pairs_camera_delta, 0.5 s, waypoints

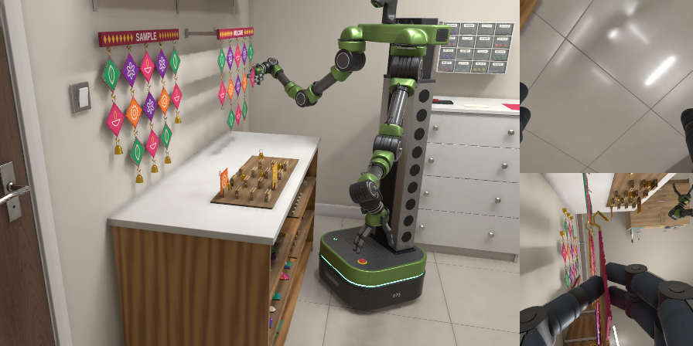R -30 -543 2599, -14 54 -83, 99 7 -12, 0, tips 0 -9 144, 12 6 146, -12 5 146. L 423 268 1669, -1 95 32, 93 -11 35, 126, tips 0 75 145, 12 -74 147, -12 -74 147. Base. Camera 1423, 1 -95 -32

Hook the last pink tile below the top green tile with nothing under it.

R: position x=-14 y=+9 z=+7 rotation rx=+0.0 ry=-0.4 rz=+0.0 thumb thumb_x=+0 thumb_y=+11 thumb_z=-5 index index_x=+0 index_y=-8 index_z=-3 middle middle_x=+0 middle_y=-10 middle_z=-4 | L: position x=+0 y=+0 z=+0 | base forward=+0 left=+0 turn_left=+0.0
